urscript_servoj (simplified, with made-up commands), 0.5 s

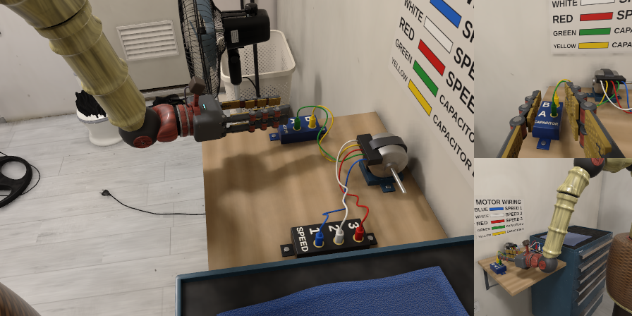R joints -51 40 49 75 -129 72 -12, 634 421 102, 99 4 -13, 4 -100 0, 40. Torso joints 345. Camera 441 -215 618, 11 70 -70, 97 -24 -9
servoj([-0.8926, 0.6976, 0.8571, 1.3129, -2.2442, 1.2650, -0.2128])
rq_move(178)
set_torso([0.345])

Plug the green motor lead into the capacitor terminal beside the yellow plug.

servoj([-0.9572, 0.4283, 0.8443, 1.5325, -2.1383, 1.1830, -0.2874])
